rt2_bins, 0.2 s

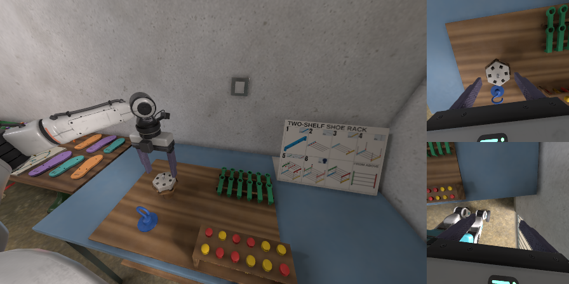R 310 -320 320, 0 0 -100, 0 -100 0, 128. L 412 391 161, 0 0 -100, 25 -97 0, 94. Base. Camera 150 39 552, 75 37 -55, 44 -90 0

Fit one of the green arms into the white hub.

0 128 128 128 128 128 128 0 128 127 138 128 128 128 67 128 128 128
